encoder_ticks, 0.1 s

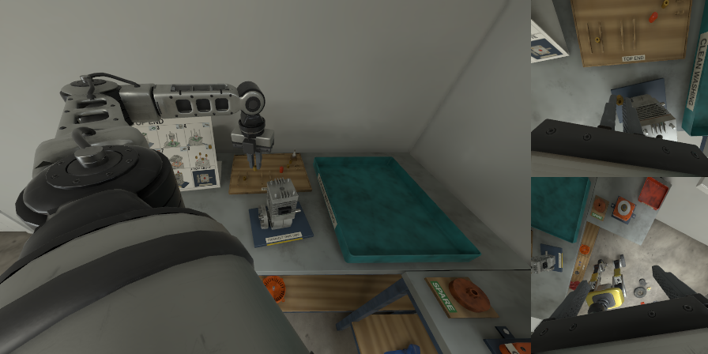R joints 159 38 -121 91 -39 107 -135, 346 -208 541, 0 0 -100, 0 -100 0, 110. L joints 85 94 -88 116 85 -85 60, 334 444 201, 6 5 -100, 62 -79 0, 12. Torso joints 470. Base. Head 53 42. Camera 90 67 550, 45 59 -67, 80 -60 0
3859,2480,666,3080,1602,3268,516,110,3016,3122,1042,3367,3014,1085,2729,12,470,0,0,2048,2650,2526

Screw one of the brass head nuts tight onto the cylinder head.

3859,2480,666,3080,1602,3268,516,110,3033,3061,1080,3422,3030,1024,2874,7,470,0,0,2048,2650,2526
